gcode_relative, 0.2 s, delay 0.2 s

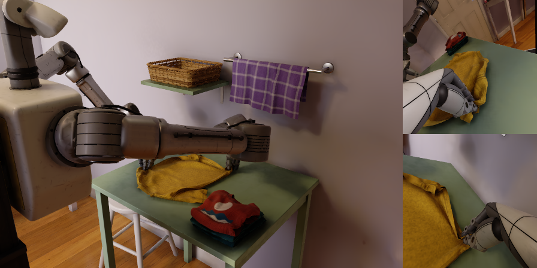R 761 -103 27, -10 0 -99, 88 48 -9, 0, tips 18 46 134, 27 55 136, 5 54 137, -11 51 131. L 543 181 18, 0 0 -100, 8 100 0, 0, tips 17 -42 136, 19 -58 136, 7 -56 136, -11 -52 132. Base. Camera -284 -814 662, 72 59 -36, 64 -77 0

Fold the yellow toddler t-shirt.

T2 G91 G1 X-0.2 Y-1.6 Z0.0
